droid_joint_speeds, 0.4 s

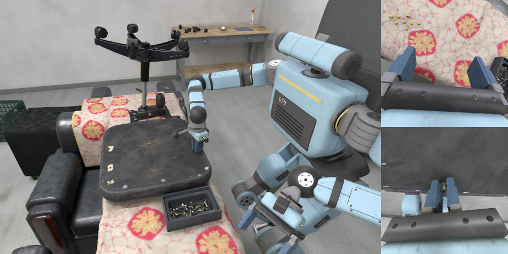R joints 75 28 -83 107 -102 94 62, 519 -78 86, 0 0 -100, 28 -96 0, 12. L joints 94 86 -93 132 -137 75 75, 514 482 228, 70 30 -64, 39 -92 0, 94. Torso joints 274. Camera 748 767 753, -19 -82 -54, -97 23 0

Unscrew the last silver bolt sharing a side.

[0.10, 0.01, -0.12, 0.00, 0.07, -0.09, -2.22, 1.00, 0.00, 0.00, 0.00, 0.00, 0.00, 0.00, 0.00, 0.00, 0.000]
